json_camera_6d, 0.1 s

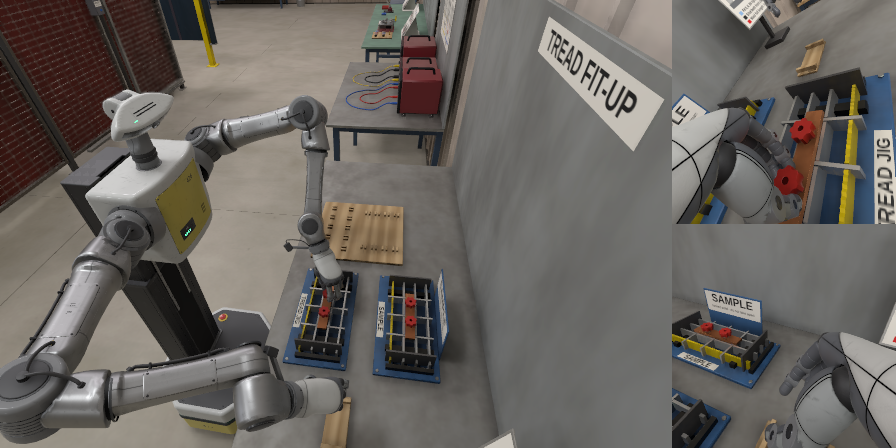R -18 367 807, 6 32 94, 100 2 -6, 21, tips 14 25 134, 17 77 136, 7 47 80, -11 43 71. L -25 220 1119, 3 75 66, -53 -55 65, 23, tips 15 -30 134, 25 -70 135, 6 -69 134, -11 -44 66. Base. Camera 959, -3 -75 -66
{"right": {"position": [-0.018, 0.367, 0.807], "rotation": [0.038, -0.946, 0.322, 0.998, 0.018, -0.065], "gripper": 0.021, "thumb": [0.014, 0.025, 0.134], "index": [0.017, 0.077, 0.136], "middle": [0.007, 0.047, 0.080], "ring": [-0.011, 0.043, 0.071]}, "left": {"position": [-0.025, 0.220, 1.119], "rotation": [-0.846, 0.374, -0.380, -0.532, -0.547, 0.646], "gripper": 0.023, "thumb": [0.015, -0.030, 0.134], "index": [0.025, -0.070, 0.135], "middle": [0.006, -0.069, 0.134], "ring": [-0.011, -0.044, 0.066]}, "base": [0.000, 0.000, 0.000]}

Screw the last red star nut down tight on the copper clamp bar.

{"right": {"position": [-0.018, 0.368, 0.807], "rotation": [0.038, -0.946, 0.322, 0.998, 0.018, -0.065], "gripper": 0.021, "thumb": [0.014, 0.025, 0.134], "index": [0.017, 0.077, 0.136], "middle": [0.006, 0.047, 0.079], "ring": [-0.011, 0.043, 0.070]}, "left": {"position": [-0.025, 0.220, 1.118], "rotation": [-0.990, 0.113, -0.078, -0.133, -0.652, 0.746], "gripper": 0.008, "thumb": [0.018, -0.062, 0.122], "index": [0.023, -0.055, 0.130], "middle": [0.006, -0.056, 0.128], "ring": [-0.011, -0.045, 0.063]}, "base": [0.000, 0.000, 0.000]}
